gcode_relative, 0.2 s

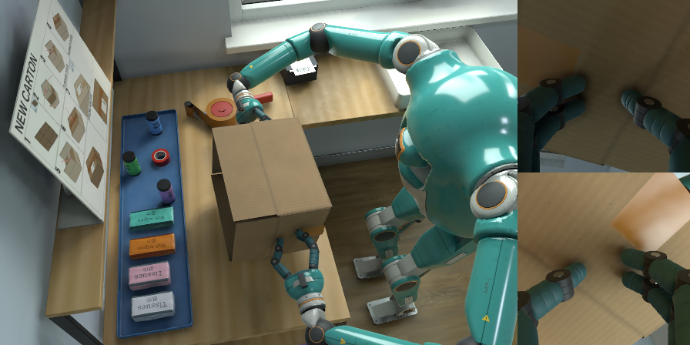R 521 -168 177, -10 99 -4, -78 -6 62, 30, tips 0 -24 145, 12 23 146, -12 24 147. L 502 152 173, 7 -100 0, 97 7 -23, 32, tips 0 25 146, 12 -24 147, -12 -24 147. Base. Camera 647 628 1144, -9 -58 -81, -98 18 -2

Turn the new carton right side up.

T1 G91 G1 X-1.8 Y-0.4 Z-1.8 A0.4 B-7.7 C-0.2 S33.4
T1 M100 (middle) 0.0 -1.1 -0.2
T2 G91 G1 X-0.4 Y-0.5 Z-1.9 A0.9 B-7.7 C-0.8 S34.3
T2 M100 (middle) 0.0 1.0 -0.2
